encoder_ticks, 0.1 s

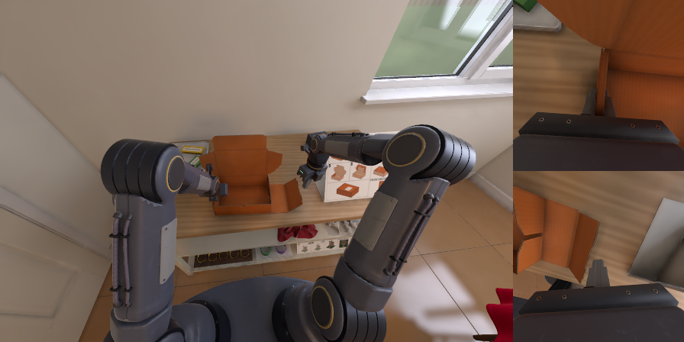R joints 10 31 1 92 -19 57 -17, 488 -291 83, -1 9 -100, 31 -95 -9, 0. L joints -37 48 -32 106 -5 8 15, 542 101 22, 46 -4 -89, -7 -100 0, 9. Torso joints 412. Base. Head -8 47. Camera 50 -12 676, 68 -9 -73, -14 -99 0
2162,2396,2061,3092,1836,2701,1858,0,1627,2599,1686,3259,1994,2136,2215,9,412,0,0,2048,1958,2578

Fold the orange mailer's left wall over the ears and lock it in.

2158,2436,2020,3118,1859,2618,1997,0,1627,2612,1680,3259,1997,2120,2220,0,412,0,0,2048,1958,2578
